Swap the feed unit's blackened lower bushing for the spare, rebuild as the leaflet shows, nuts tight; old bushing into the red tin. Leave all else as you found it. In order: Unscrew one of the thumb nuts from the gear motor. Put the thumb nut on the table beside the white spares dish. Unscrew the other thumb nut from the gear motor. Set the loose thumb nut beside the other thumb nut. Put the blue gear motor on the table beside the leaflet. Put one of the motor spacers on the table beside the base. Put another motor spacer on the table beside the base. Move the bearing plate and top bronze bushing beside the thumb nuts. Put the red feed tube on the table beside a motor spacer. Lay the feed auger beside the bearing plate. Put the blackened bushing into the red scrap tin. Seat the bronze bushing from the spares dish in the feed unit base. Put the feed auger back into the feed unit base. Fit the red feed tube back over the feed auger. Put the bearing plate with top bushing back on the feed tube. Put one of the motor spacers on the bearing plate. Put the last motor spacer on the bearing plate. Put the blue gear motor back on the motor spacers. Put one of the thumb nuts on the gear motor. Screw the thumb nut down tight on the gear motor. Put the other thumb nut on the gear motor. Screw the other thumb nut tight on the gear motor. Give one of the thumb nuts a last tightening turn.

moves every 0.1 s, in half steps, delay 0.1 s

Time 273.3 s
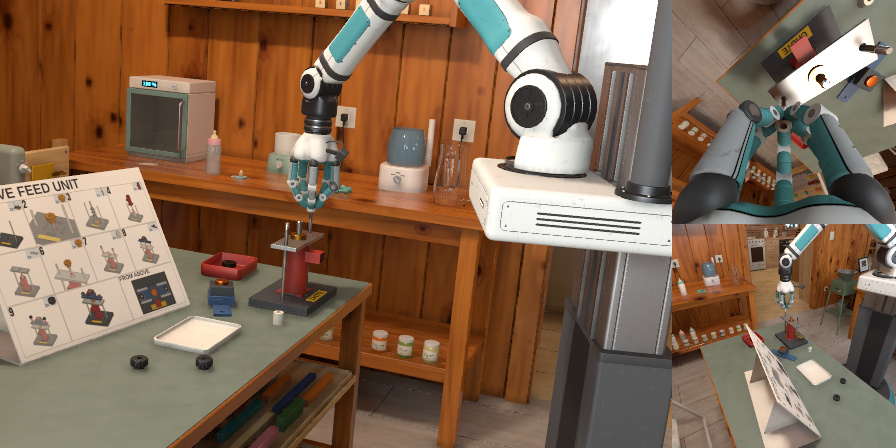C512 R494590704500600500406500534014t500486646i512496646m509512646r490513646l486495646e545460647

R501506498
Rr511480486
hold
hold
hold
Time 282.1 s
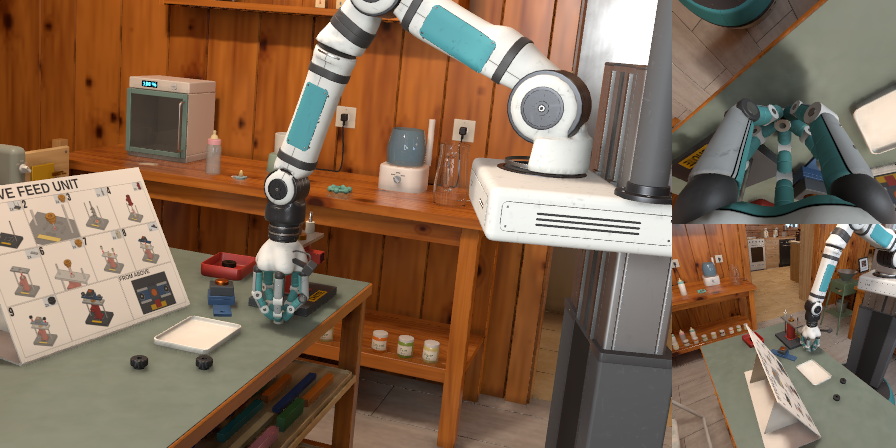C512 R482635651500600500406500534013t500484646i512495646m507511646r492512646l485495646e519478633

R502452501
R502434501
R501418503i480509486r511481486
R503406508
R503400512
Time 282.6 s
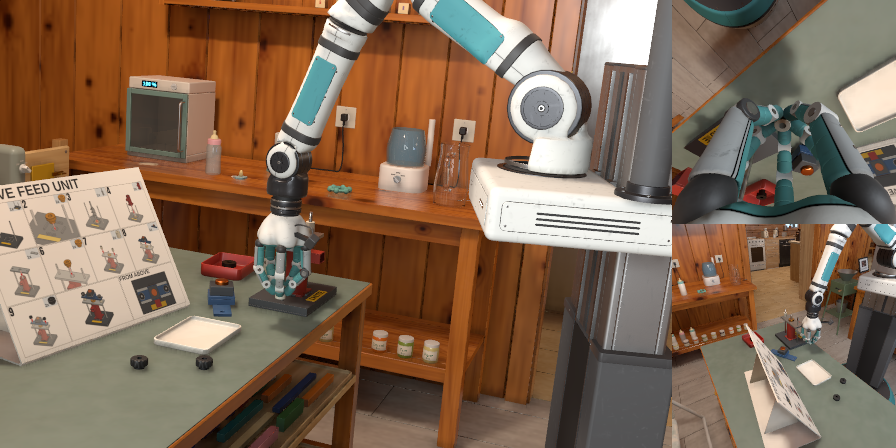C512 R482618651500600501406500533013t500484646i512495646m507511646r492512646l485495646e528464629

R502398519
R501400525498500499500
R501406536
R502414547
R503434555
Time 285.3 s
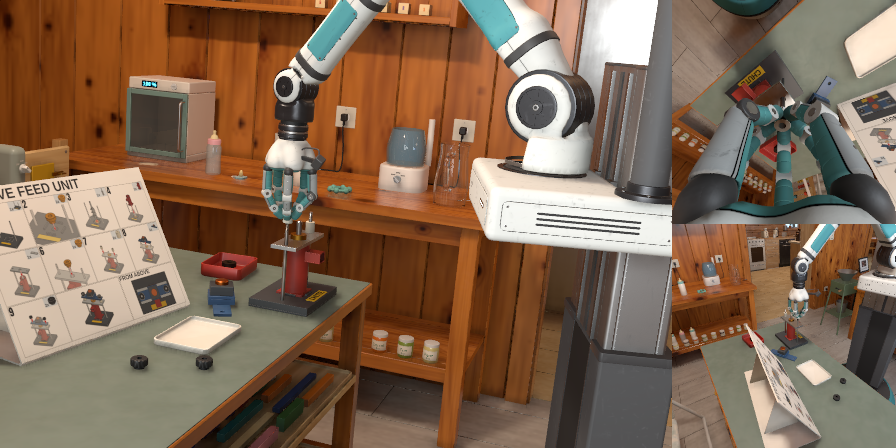C512 R482591673500600500406500534013t500484646i512495646m507511646r491512646l485495646e541455633

hold
hold
hold
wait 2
R502512501t499515492i481510487m490482488r510480486
R502524501
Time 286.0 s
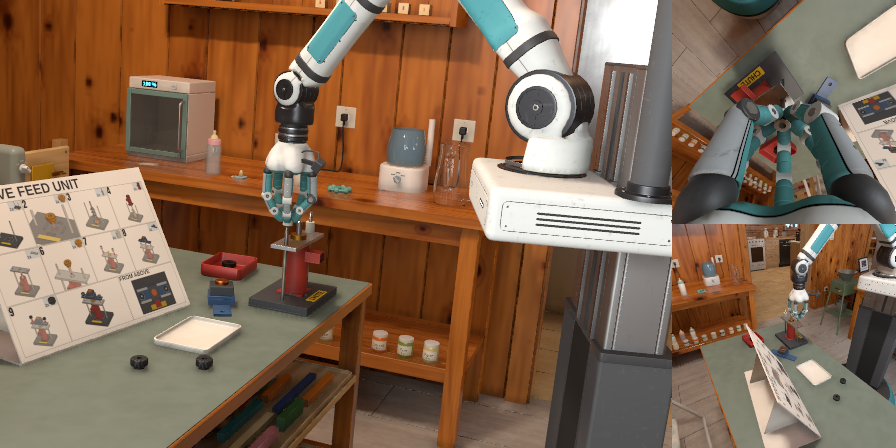C512 R482591673500600500406500534013t500484646i512495646m507511646r491512646l485495646e540456633

R501532498
R501534498
R503528499502502501500t499515491m490482487
R503520499
R503512499
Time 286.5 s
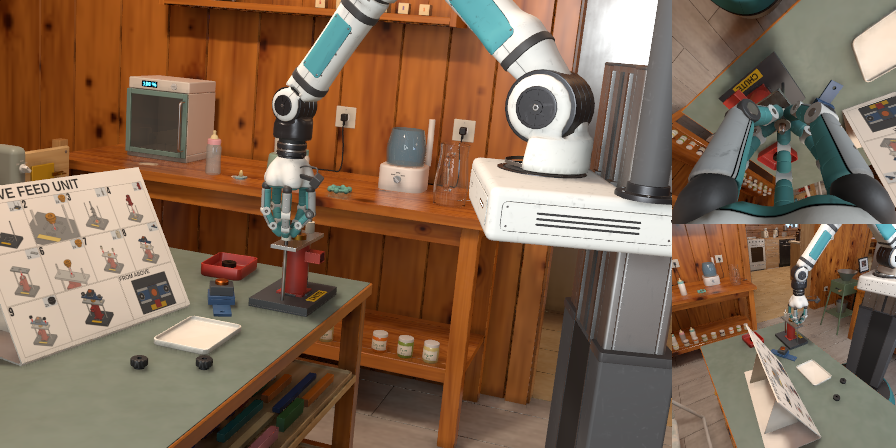C512 R482600673500600500406500534013t500484646i513496646m507511646r491512646l485495646e536460636

R503508499t499511493i485507490m492486491r508484490l517505490
Rt500504498i495503497m497495497r503494497l506502497
Rt500499500i501500500m500501500r500501500l499500500
hold
Rt500499500m501500500r500500499
Ri501500499m501500499r499500499l500500499
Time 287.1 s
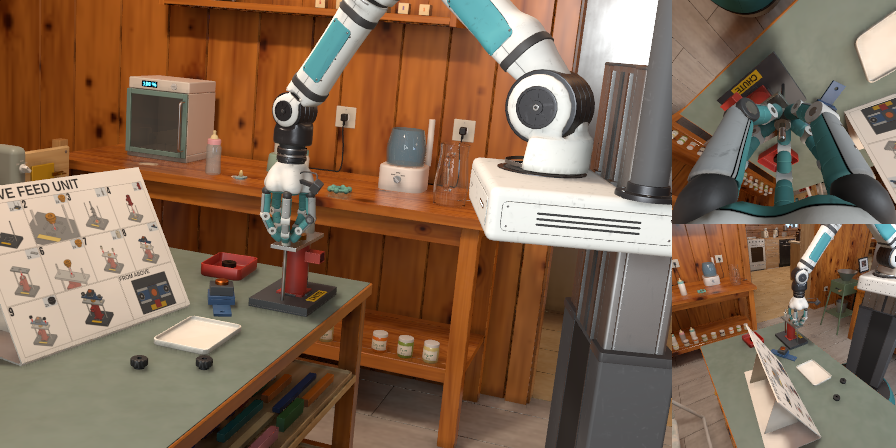C512 R482601673500600501406500534017t500482646i514495647m508513647r491514646l483495646e536460636

Rt500497499i503499499m502502499r498502499l498499499
Rt500495500i507498500m504505500r496504500l495498500
Rt500495500m505506500l495498500
Rt500498501i504499501m503504501r498503501l497499501
Rm502502500l500500501
hold
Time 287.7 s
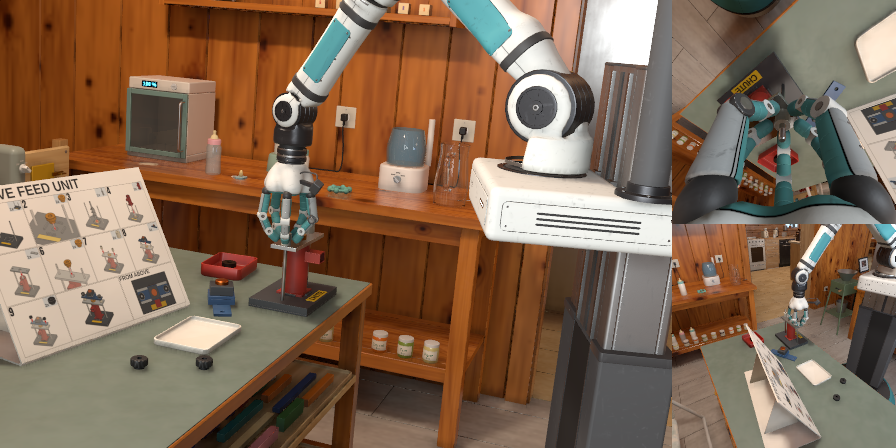C512 R482602673500600500406500534028t500478647i521493647m513518647r487518647l478493647e536460636

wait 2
R502490501
R502478501
R503464499
R501454498t500498500i502500500m501501500r499501500l499499500
R498448499500496500500t500495500i505499500m503504500r497504500l495498500
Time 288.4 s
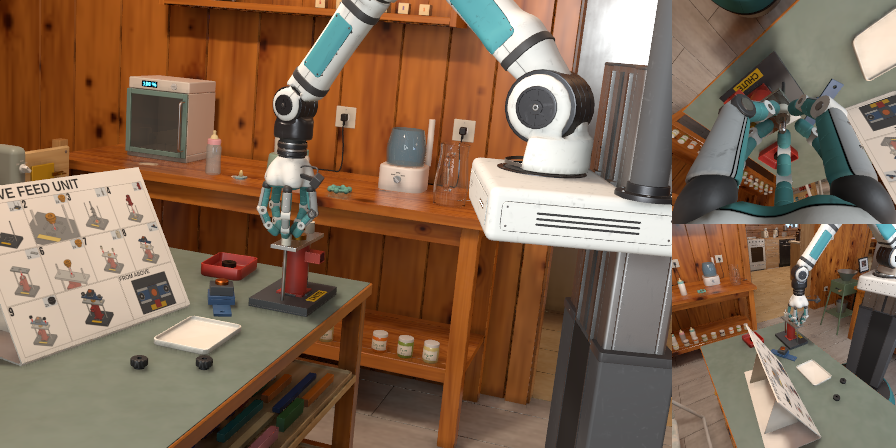C512 R482596673500600501406500534028t500478647i521493647m513518646r487518647l479493647e539457634

R491448500500492500500t500492500i508498500m505507500r495507500l492497500
R473458501498490499500t500490500i510497500m506509500r494509500l490497500
R451474501498486499500t500489500i511496500m507509500r493510500l489497500
R430502502500482500500t500489500i512496500m507510500r493510500l488496500
R417524503500478500500t500490500i510496500m506508500r494508500l490497500
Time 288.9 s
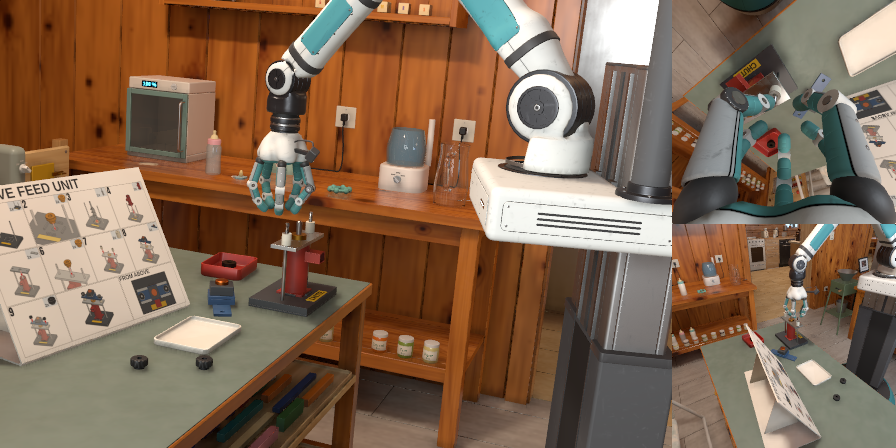C512 R474586673500600500403500525053t500465647i532490647m520528646r480528647l468490647e537458632

R419548503500476500500m504506500l493498500
R426568502499474502500
R441582503501474503500
R453590502501476503500i501500500r499501500
R469590501501476503500
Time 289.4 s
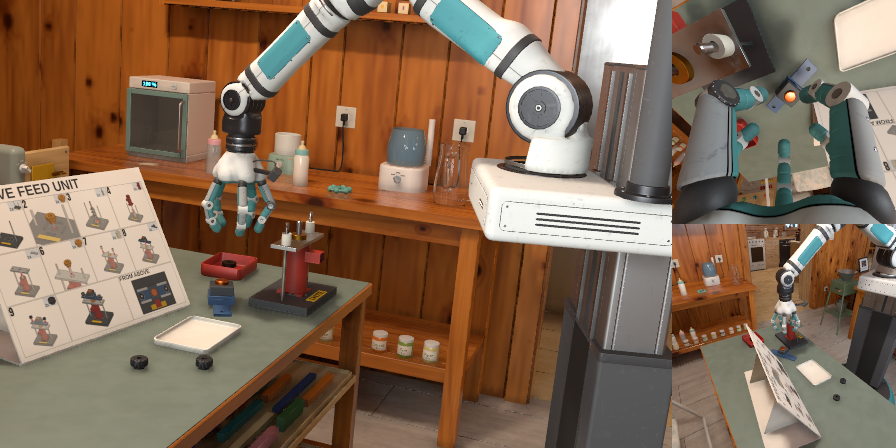C512 R454603674501600500400501502069t500457647i540487647m525535646r475534647l459487647e521477637

R482584500501478503500
R491568500501484503500
R496552500501488503500
R498534499502490501500
R500522500500494500500
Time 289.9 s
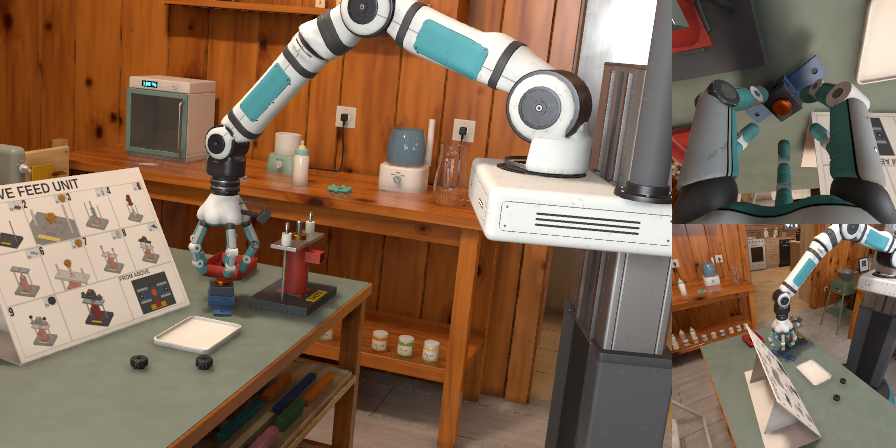C512 R449623675500600500401500485070t500457647i541487647m525535646r475535647l459487647e515490639

R503516499500496500500
R503510499
R501504498
hold
hold
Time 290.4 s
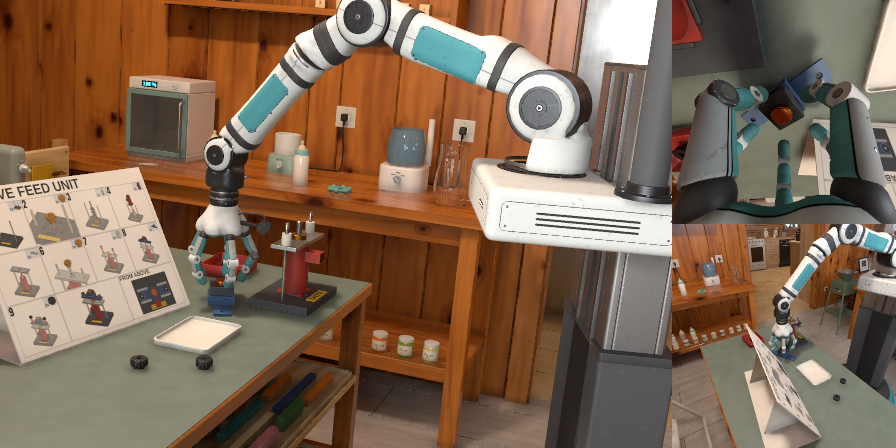C512 R449626674500600500401500483070t500457647i541487647m525535646r475535647l459487647e515493639

hold
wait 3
R503510499500498500500
R504520500
R504522502
R502518501
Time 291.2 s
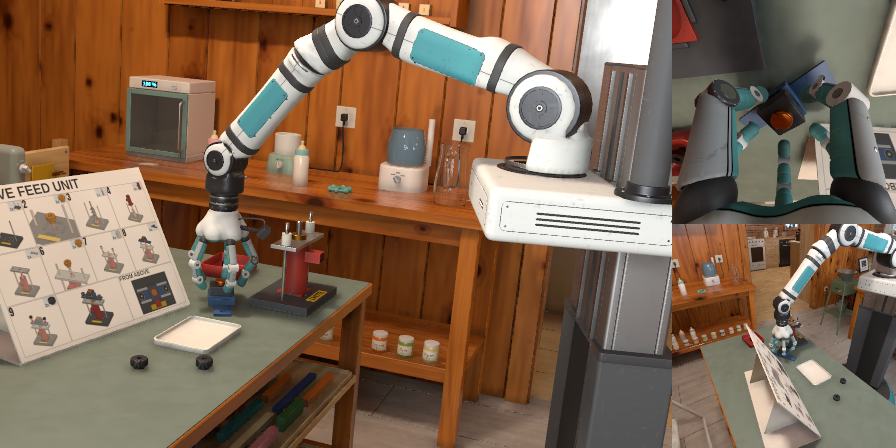C512 R450629675500600500402500483070t500457647i541487647m525535646r475535647l459487647e514495640

R503514499
R501508498
hold
R503500499
Rt500502500i498501500m499499500r501498500l502501500
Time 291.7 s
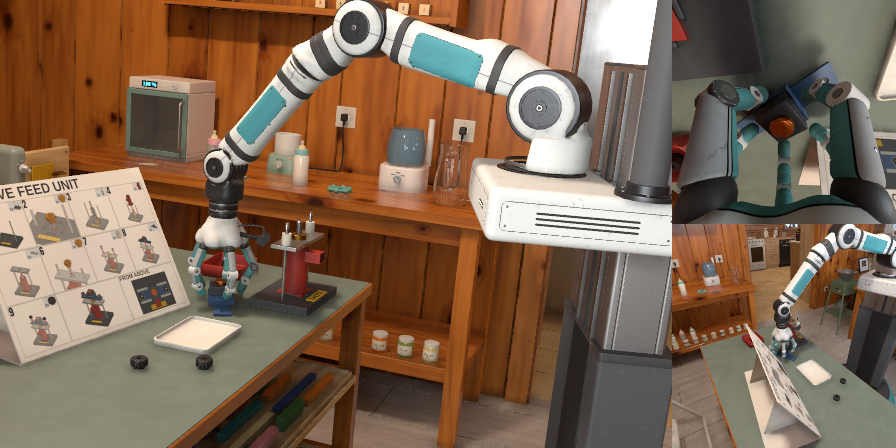C512 R450632675500600500402500483070t500457647i541487647m525535646r475535647l459487647e513497640

Rt500506500i495502500m497496500r503496500l505502500
Rt500509500i492503500m495493500r505493500l509503500
Rt500511500i490503500m494491500r506491500l511503500
Rt500511500i489504500m493491500r507490500l511503500
Rt500503500i488504500m493490500r507490500l511503500
Rt500508497i492502497m495493497r505492497l508503497
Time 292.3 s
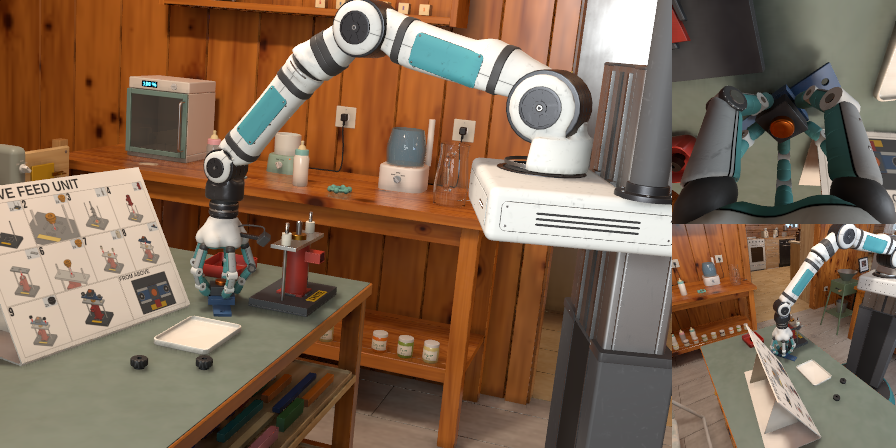C512 R450632675500600500402500483050t500467648i529491647m519527648r481527648l472491647e513497640

Rt500522489i477507486m485478486r515477485l524508486
Rt500534480i463512471m477466471r523466470l538513470
Rt500536477i459513467m477462467r524462466l541513466
Rm479463468r522462467
Rm484466474r517466474l542510467
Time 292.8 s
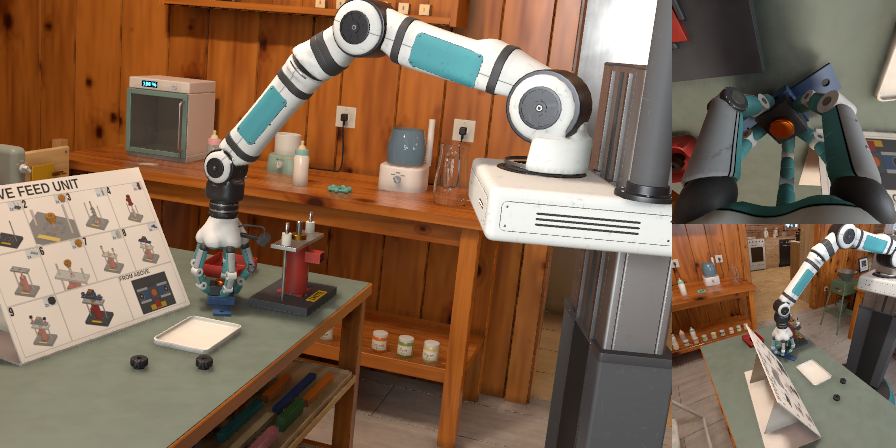C512 R450632675500600500402500483041t500468647i528492646m509525643r490525644l472493646e513497640

Rr516466474l542510466
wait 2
R500488500499500502500
R500478500
R502462501499504502500i458511467m486465474r515465474l543509466
R504446500500508500500
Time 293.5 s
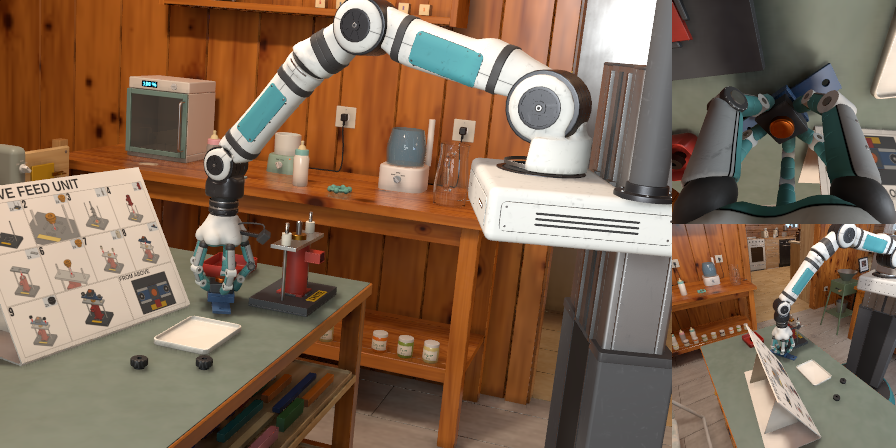C512 R450627675500600499401500485041t500468647i528492646m509525643r490525644l472493646e514494640

R506424501500512500500
R508408502502516501500m487465475r514465475l543508466
R515398505500520500500
R523396509500520500500
R532398513500520500500
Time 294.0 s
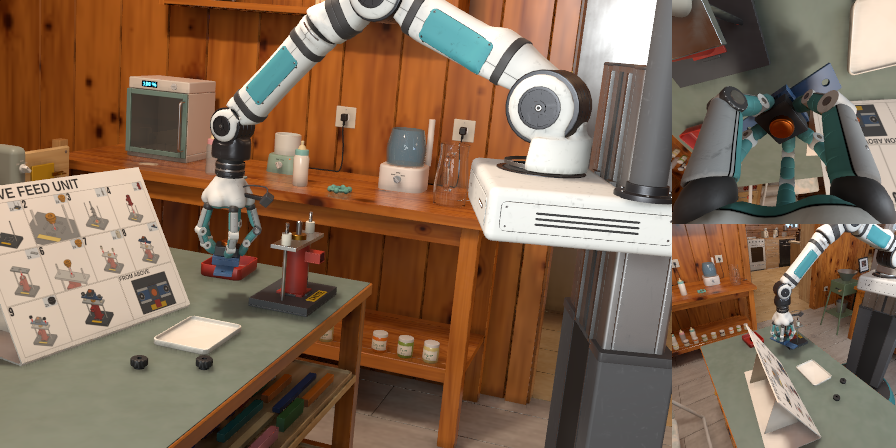C512 R453606676499600500400499499041t500468647i528492646m509525643r490524644l473493646e522477637

R541402515501520498500i458511466m488466476r513466476l543508465
R553408519499522497500
R564416524498522499500
R575432529500520500500r512466477
R583448531500520500500
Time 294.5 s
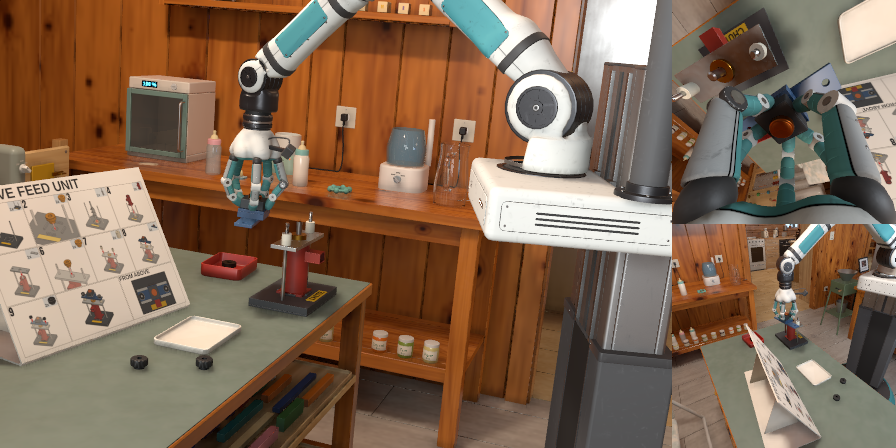C512 R468584682499600500402499519041t500468647i528492646m509525643r490524644l473493646e536460636

R581468530499518497500
R573484528499516497500t500536477i457510465m489466477r511466477l544508464
R556498522501512498500
R543504516500508500500
R529504509500506500500m490466478r511466478
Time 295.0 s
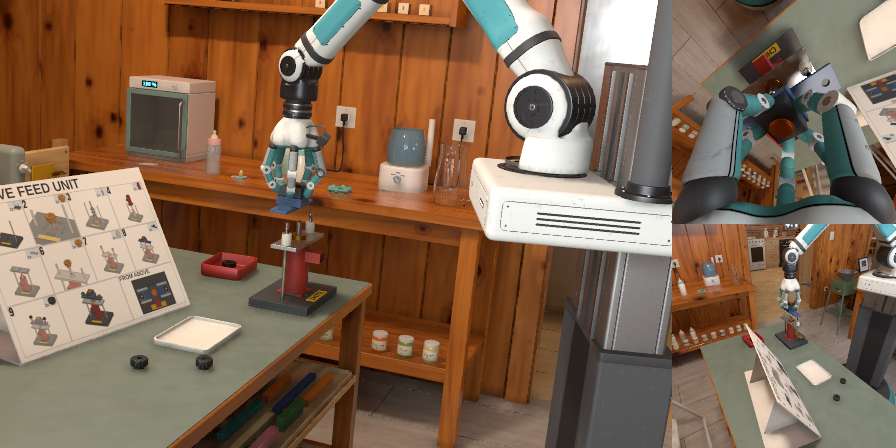C512 R485581688500600500405500531041t500468647i528492646m509525643r490524644l473492646e545454637

R520504505
R511504501501504498500
R507504499r510466479l544507464
hold
Ri457510464m491466479l544507463
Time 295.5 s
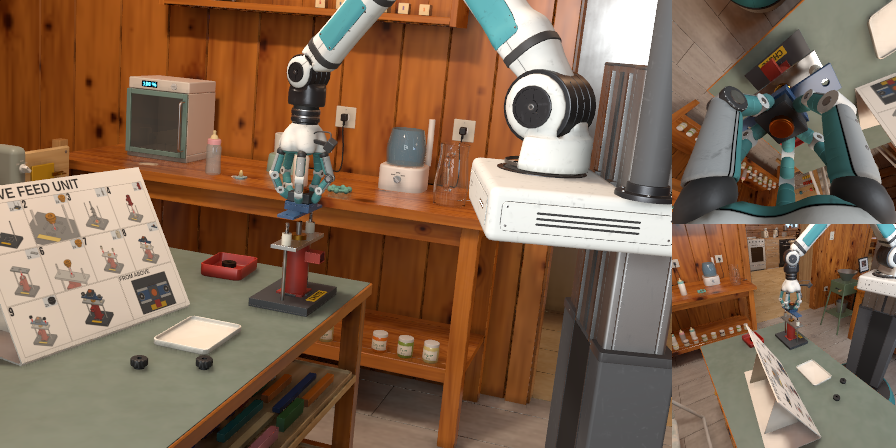C512 R487584689501600500406501534041t500467647i528492646m509525643r490524644l473492646e545455638

hold
Rr509467480
hold
hold
Rm492466480l545507463
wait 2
R500498500498498499500t500536476i456510463r508467481l545507462
R500502500
R501504498498498499500m493467480
R502504496
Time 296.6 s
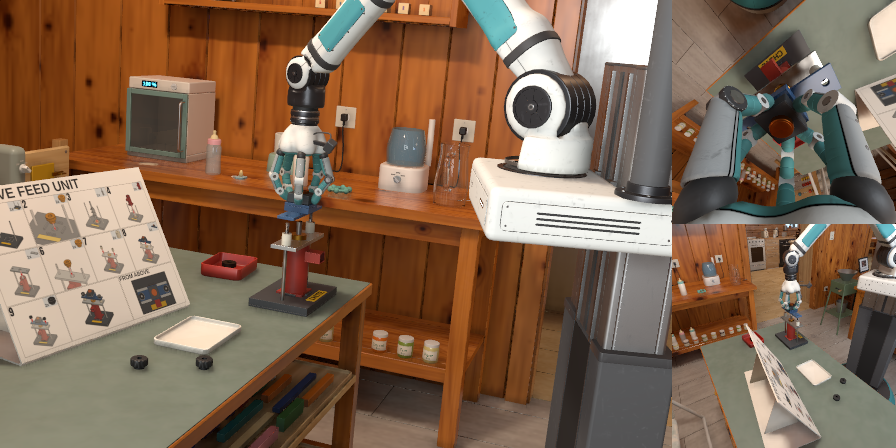C512 R487585689501600499406501533041t500467646i528492646m510524644r489524644l472492646e545456639

R504504497
R503504499m494467481r507468482l545506463
R503504499
R501504498
R501504498
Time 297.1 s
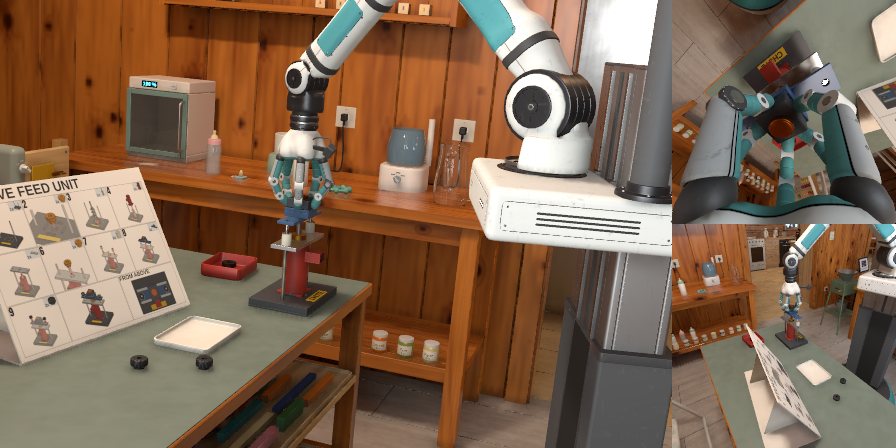C512 R487588689501600499406502533041t500467646i528492646m510524644r489524644l472492646e543457640

R501504498
R503500499i455510462m495467482r507469483l545506462
hold
hold
hold
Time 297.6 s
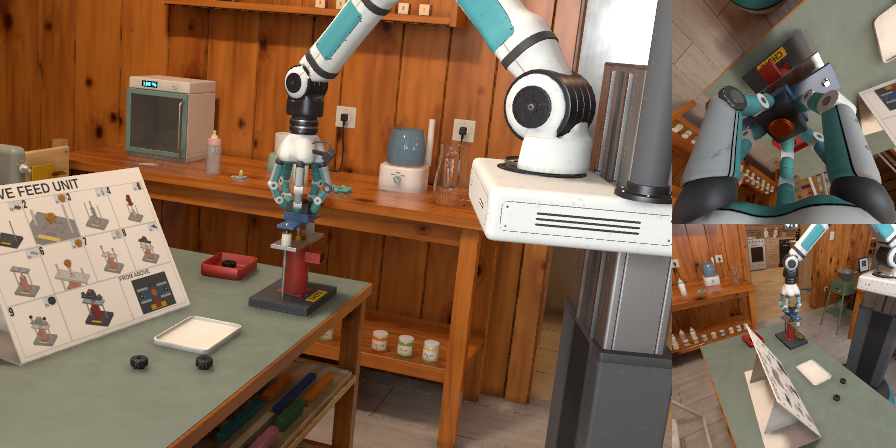C512 R487589689501600499406501533041t500467646i528492646m510524644r489524644l472492646e543457640

hold
Rt500537476r506469483
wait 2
R501498498498500499500i455509461m496467483r505469484l546505461
R501502498
R500506500499502497500
R502504501i455509462m496468483r505470485l545505462
R503504499
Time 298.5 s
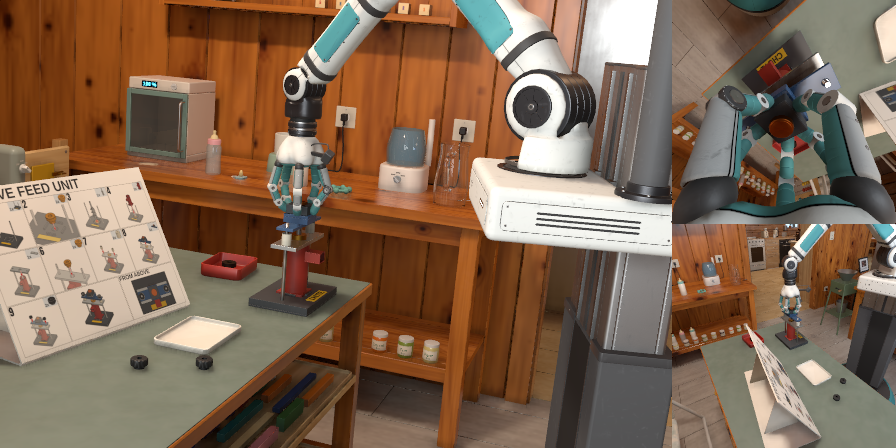C512 R487591689503600498406503533041t500467646i528492646m510524644r489524644l472492646e542459641

R503504499t500529484i463507473m494475487r507477489l537507473
Rt500511496i486503493m498492497r502492497l515501493
Rt500499500i501500500m500500501r499500500l500500501
Ri501500500m501500500r499500500l499500500
Rm501500500r499500500l499500500
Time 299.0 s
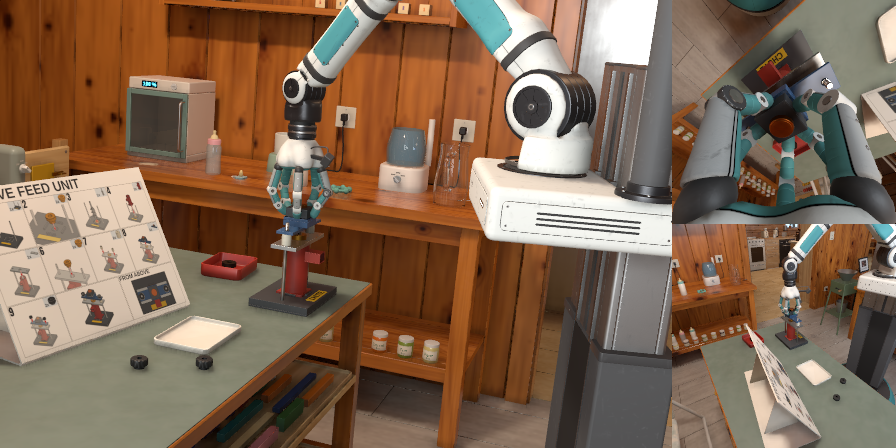C512 R487591690502600498406503533045t500464647i529491646m510526645r489525645l471491647e541459641

Rt500500499i501500500r499500500l499500500
Rt500498500i503499500m502502500r498502500l497499500
Rt500495499i508497500m508506500r492506500l492497499
Rt500494500i507497500m511508501r489507501l492497500
Rt500497500m509504501r491505501l495498500
Rt500501500m506501501r495502501
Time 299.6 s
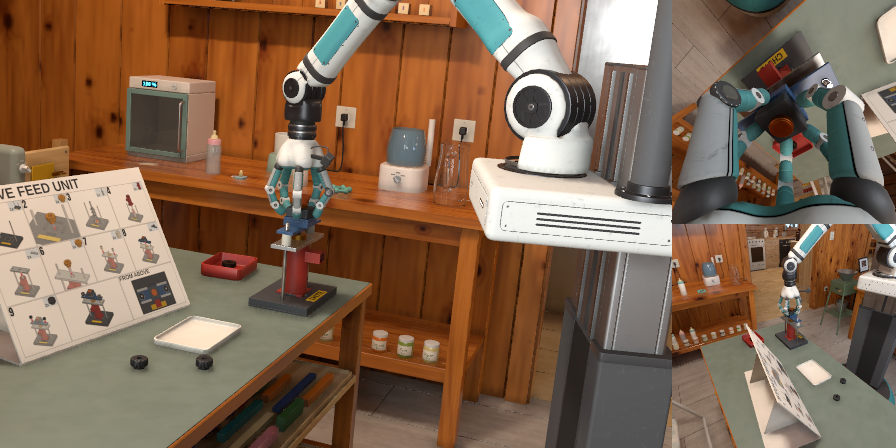C512 R487591690503600498406503533062t500459647i536489646m520532645r479532646l464489646e541459641

Rr498500501l499499500
Rm501500501
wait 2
R503490499
R503478499
R503466499
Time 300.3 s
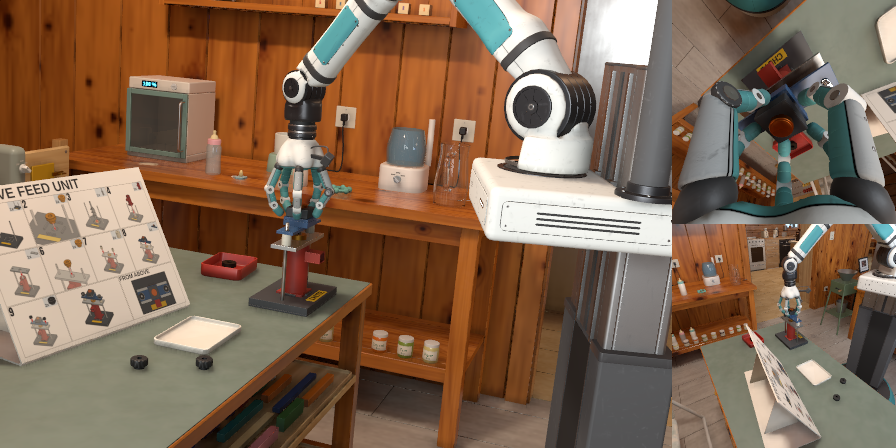C512 R487590690503600498406503533062t500461646i537488646m522532647r477532646l463488646e542458641

R500460496500498500500t500501500i499500500m499498500r501499500l501500500
R494466484500496500500t500505500i496501500m497495500r503496500l505502500
R485478471500494500500t500508500i492502500m495493500r505493500l508503500
R474490448499488502500t500510500i490503500m494491500r506491500l510503500
R465498430499484502500t500505500i494502500m497496500r503496500l505501500
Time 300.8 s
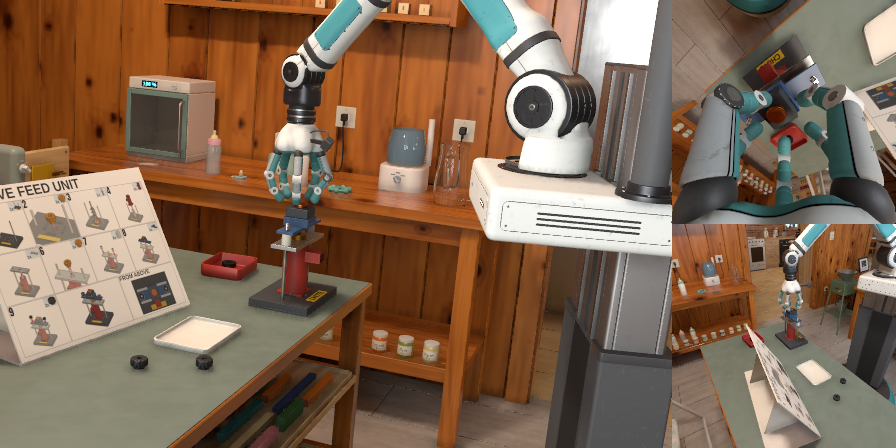C512 R483583683502600498404503528048t500468646i531490646m518526647r481526647l469490647e543455636

R456502415500482500500t500505500i496502500m497496500r503496500l505501500
R451506408500480500500t500503499i496502498m497496498r503496498l505502498
R451510403499480502500t500514494i481506491m488483490r512483491l519507491
R451512403499478502500t500501500i498500500m500499500r501499500l501501500
R450514405499478502500t500506497i491502496m494492496r505492496l509503496
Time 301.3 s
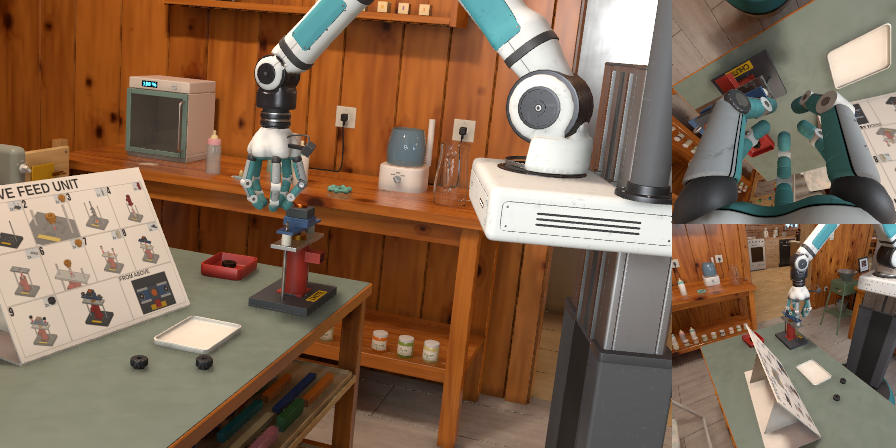C512 R470585659502600498401502510021t500479643i517494642m510514642r490514642l483495642e537455626

R449518407499480502500t500494504i508497505m506508505r494507505l492497505
R452520406499480502500t500496502r496505503l494498503
R452522406499478502500
R451522408499478502500
R453526409499480502500i501500500
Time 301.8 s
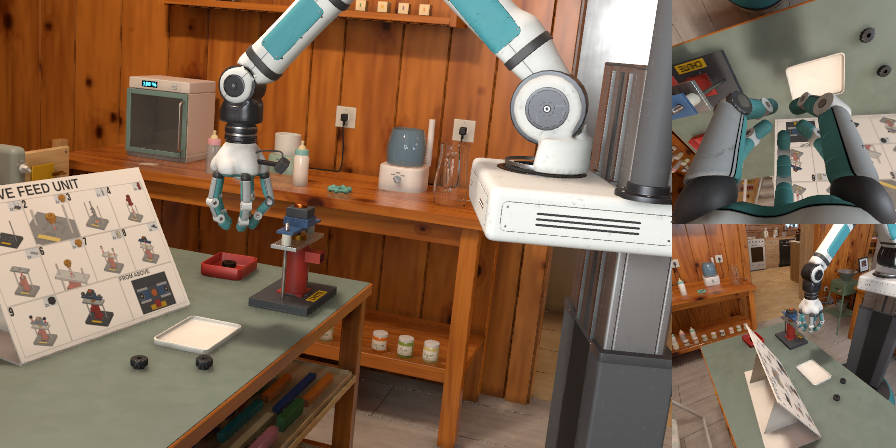C512 R457591636502600499400502492036t500474646i525492647m515521646r485520646l475492646e528459616

R453528409499480502500
R452532411499478502500
R454536411499478502500
R453540413501480503500
R454544414500480504500
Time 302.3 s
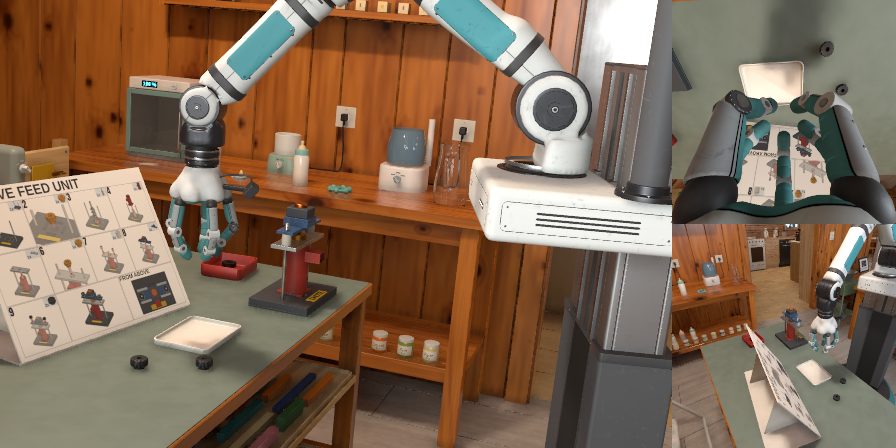C512 R444600612502600500404501473037t500473646i525492646m516521647r485521646l475492647e517470605

R457550418498480504500
R459556423499478502500
R461564428499478502500
R467568438499480502500
R476568453499482502500
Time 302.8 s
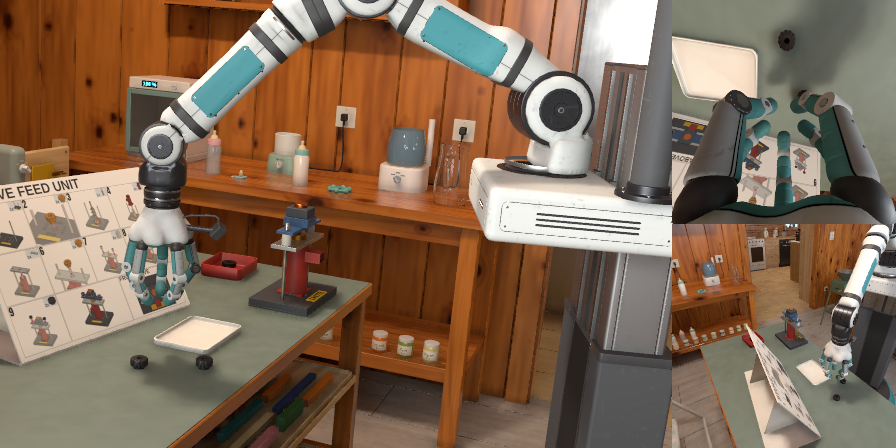C512 R432616590501600500411501454037t500473646i525492646m516521647r485521646l475492647e507487594

R485560471499486502500
R492550485499490502500
R496536494499494502500
R499524497499494502500
R501514498
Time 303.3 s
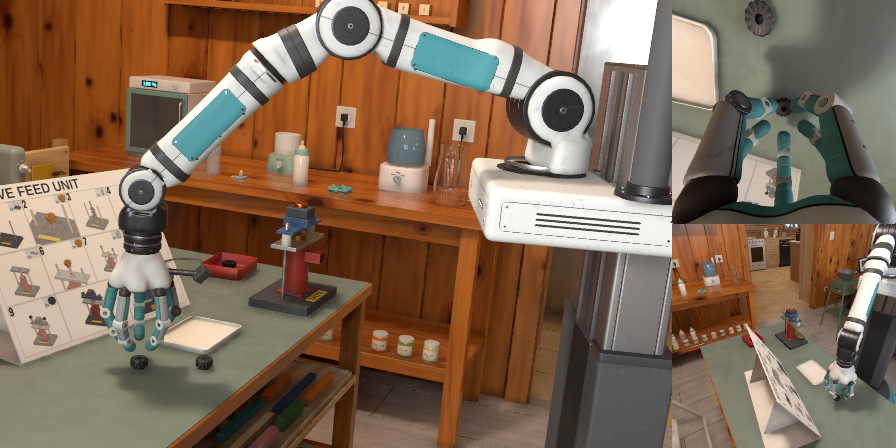C512 R428630584500600500416500445037t500473646i525492646m516521647r485521646l475492647e503498591

R502510501
hold
hold
R502498501500498500500
hold
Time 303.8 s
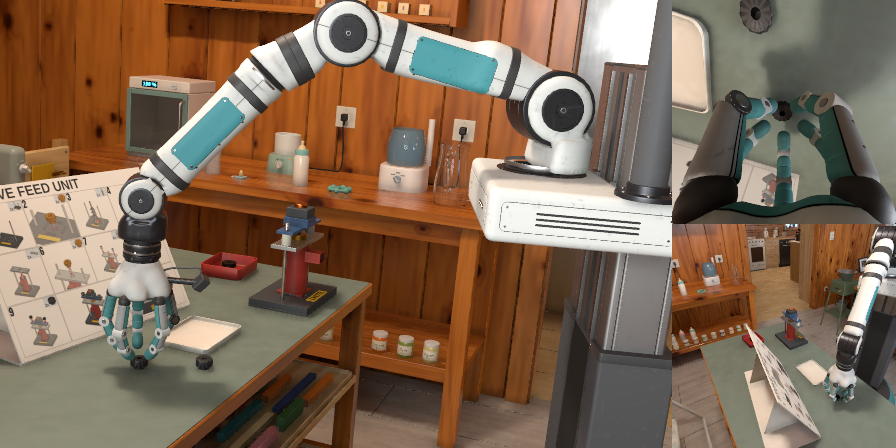C512 R428632584500600500417500444037t500473646i525492646m516521647r485521646l475492647e503500591

hold
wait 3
R503498504
R502498505
hold
hold
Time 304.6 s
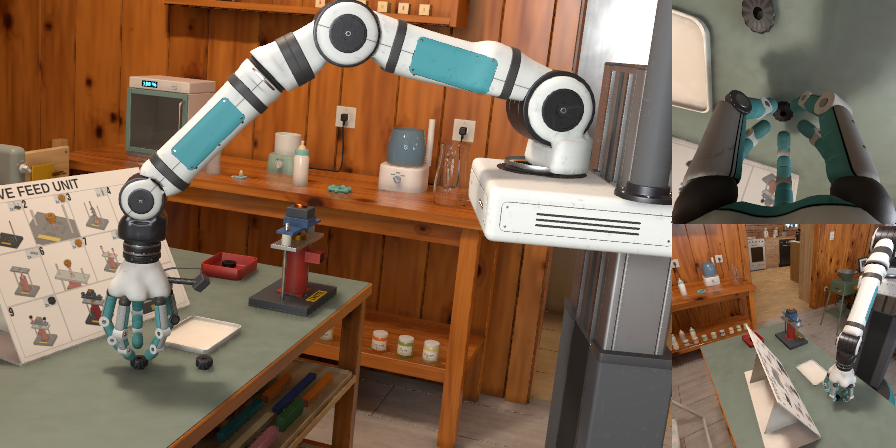C512 R428632584500600500417500444037t500473646i525492646m516521647r485521646l475492647e503500592

hold
R503506504
R504514506
R505516504
R503512504
R502508501
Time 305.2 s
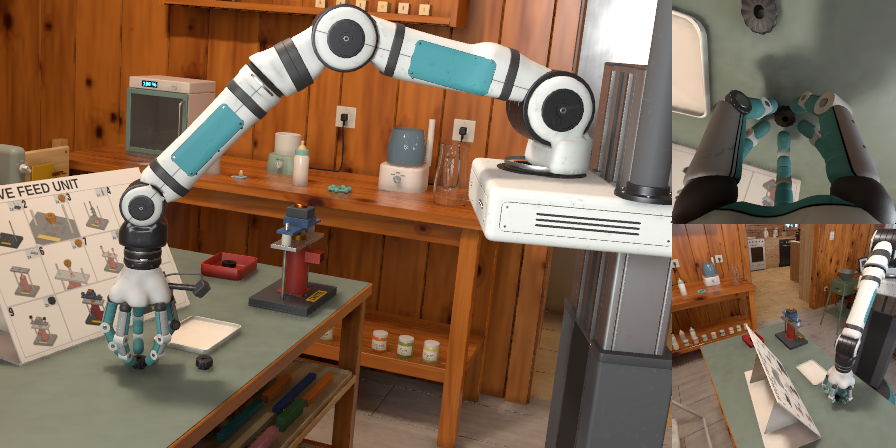C512 R428635584500600500417500444037t500473646i525492646m516521647r485521646l475492647e502502592

R502506501
hold
hold
Rt500501500i499501500m499499500r501499500l501500500
Rt500505500i495502500m497496500r503496500l505501500
Rt500508500i492503500m495493500r505493500l508502500
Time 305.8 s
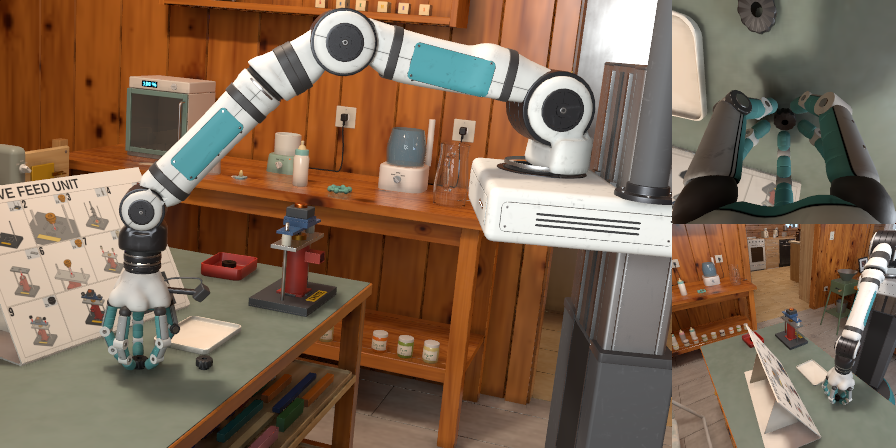C512 R428636584500600500417500444034t500475646i524492647m515520647r485520647l476492647e502503592

Rt500511500i490503500m493491500r507491500l511503500
Rt500509500i492502500r505493500
Rt500505497i492502495m495493495r505494495l507503495
R502502501500502500500t500510492i484505489m490486488r510487488l515505489
Rt500515489i479507484m486481483r514482483l521507484
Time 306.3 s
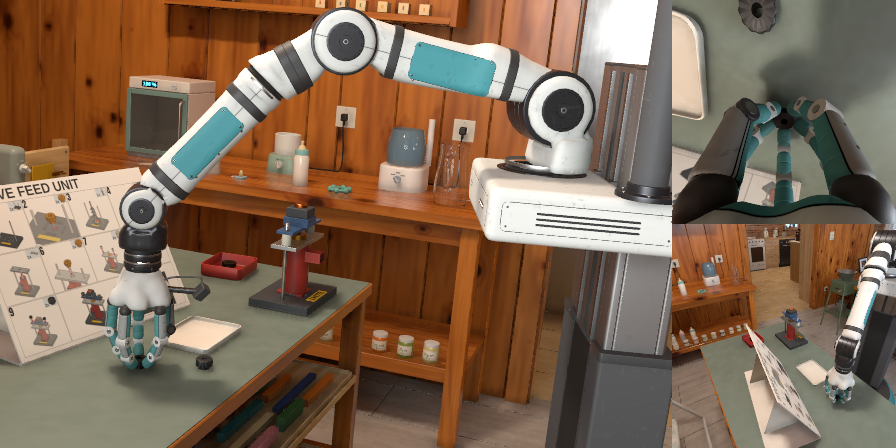C512 R428636584500600500417500444024t500480647i519494647m512516647r488516647l481494647e502503592

Rt500514491i480507487m487482486r513483487l520506487
R503496504m488483488r512484489
Ri481508488r511484489
hold
R502498501
